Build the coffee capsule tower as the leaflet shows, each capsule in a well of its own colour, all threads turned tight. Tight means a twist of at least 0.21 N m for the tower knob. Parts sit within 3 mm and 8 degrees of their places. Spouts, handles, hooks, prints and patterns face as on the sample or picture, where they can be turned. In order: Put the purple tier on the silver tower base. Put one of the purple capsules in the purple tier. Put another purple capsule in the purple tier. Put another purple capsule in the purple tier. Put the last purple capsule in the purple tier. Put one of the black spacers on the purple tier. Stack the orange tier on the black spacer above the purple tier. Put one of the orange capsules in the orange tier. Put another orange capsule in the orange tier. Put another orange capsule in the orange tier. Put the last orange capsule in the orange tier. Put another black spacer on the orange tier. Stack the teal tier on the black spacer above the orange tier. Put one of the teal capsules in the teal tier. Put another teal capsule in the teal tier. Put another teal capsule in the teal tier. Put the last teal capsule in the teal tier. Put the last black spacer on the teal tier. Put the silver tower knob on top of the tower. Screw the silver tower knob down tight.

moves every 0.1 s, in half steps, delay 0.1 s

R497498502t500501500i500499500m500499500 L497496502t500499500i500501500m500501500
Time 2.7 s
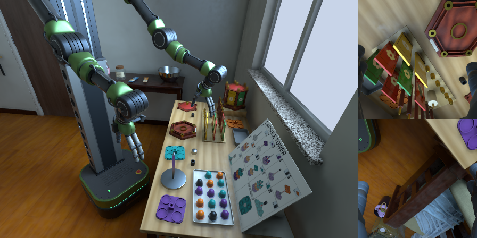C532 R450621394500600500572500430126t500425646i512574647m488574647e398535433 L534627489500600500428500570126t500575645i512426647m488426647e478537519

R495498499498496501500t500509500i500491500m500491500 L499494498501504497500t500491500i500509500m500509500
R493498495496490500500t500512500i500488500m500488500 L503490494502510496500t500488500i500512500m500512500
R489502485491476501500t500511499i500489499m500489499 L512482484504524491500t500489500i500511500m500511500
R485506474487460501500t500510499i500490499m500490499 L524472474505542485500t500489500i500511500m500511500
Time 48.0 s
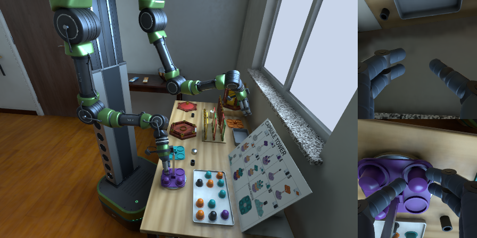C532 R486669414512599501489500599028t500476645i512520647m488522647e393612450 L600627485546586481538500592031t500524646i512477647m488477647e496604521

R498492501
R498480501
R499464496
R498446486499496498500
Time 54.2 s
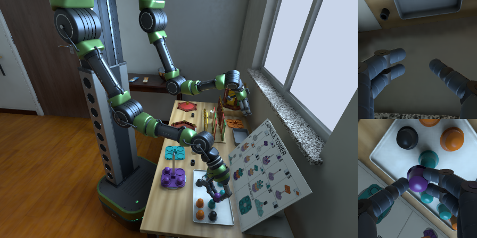C532 R538660374510599491429514569019t500481645i512516646m488517647e444600428 L600626485546586481538500592031t500524646i512477647m488477647e496604521

R424470622
R419472617502504499500
R409468608502504499500
R399472596502504499500
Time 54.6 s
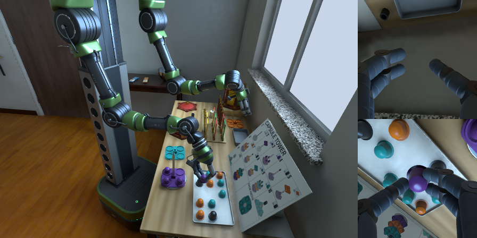C532 R526655393511599491431515571018t500481645i512515646m488517647e428608439 L600627485546586481538500592031t500524646i512477647m488477647e496604521

R392482588500504500500
R397506578499502503500
R412532567
R437548550499498504500
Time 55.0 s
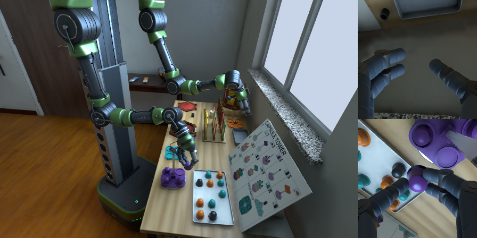C532 R509653408511599490432515572018t500481645i512515646m488517647e410612446 L600626485546586481538500592031t500524646i512477647m488477647e496604521

R461550534
R481538519
R492522507
hold
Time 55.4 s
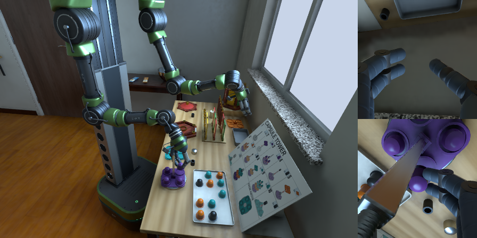C532 R503660413510599490431514571018t500481645i512515646m488517647e401612449 L600627485546586481538500592031t500524646i512477647m488477647e496604521

R496502501
hold
hold
R499506503501500502500
R499516503503500503500
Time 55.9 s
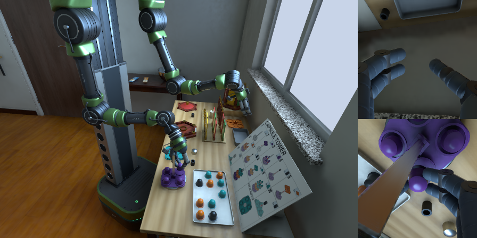C532 R503661413510599490431514571018t500481645i512515646m488517647e400612449 L600626485546586481538500592031t500524646i512477647m488477647e496604521

R497528503
R496536501505500503500
R496534501
R498526501
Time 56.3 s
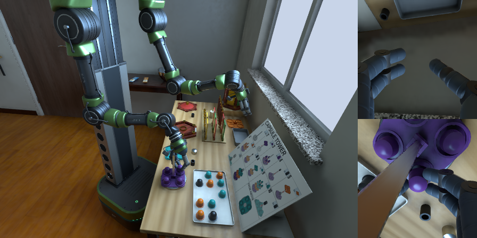C532 R502665414508599492431511572018t500481645i512515646m488517647e401612449 L600627485546586481538500592031t500524646i512477647m488477647e496604521

R498516501
hold
hold
hold
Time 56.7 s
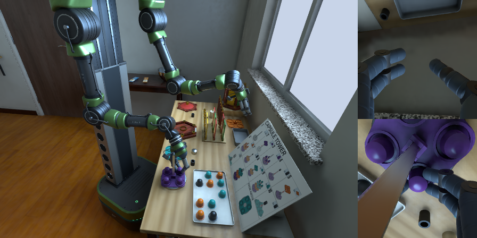C532 R502669414508599493431510572018t500481645i512515646m488517647e401612449 L600627485546586481538500592031t500524646i512477647m488477647e496604521

Rt500503499i500498500m500496499 L499504496500504500500
Rt500501500i500499500m500499500 L501512489498508501500
Rt500499500i500501500m500501500 L503526478497518503500
Rt500498500i500502500m500502500 L508540468495526504500
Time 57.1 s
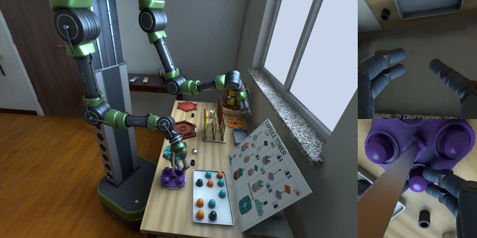C532 R502669414508599493431510572019t500481645i512515646m488517647e401612449 L600627484546586480540500592031t500524646i512477647m488477647e496604521

Rt500497500i500504500m500504500 L511552456496536506500
Rt500496500i500505500m500504500 L513560449496542506500
Rt500497500i500505500m500505500 L514564445496544508500
R498496501t500499500i500504500 L515566444494546508500
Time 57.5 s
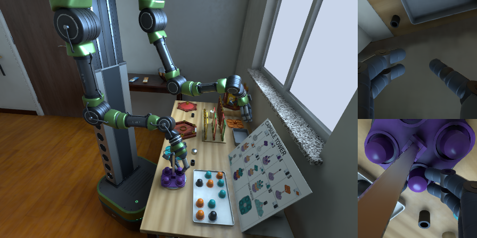C532 R502669414508599493431510572025t500477645i512519646m488521647e401612449 L602635477539587471555503583031t500524646i512477647m488477647e497603521

R498484501 L515568444494546508500
R500470500m500500499 L515568444496546508500
R503448497500502500500 L514570445496546508500
R509430489504506499500 L511570444496544508500
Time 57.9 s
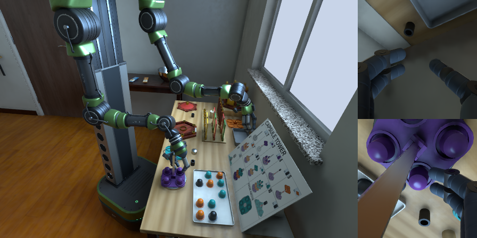C532 R502667414508599493431510572030t500476645i512523646m488524647e401612449 L604647468525588460575508566031t500524646i512477647m488477647e501601520

R525418473507516496500t500499500 L510570448496542508500
R541414457513526494500 L508566453497538505500
R551414439518534490500 L506556467499526503500
R551416424522540489500 L502542480499516503500
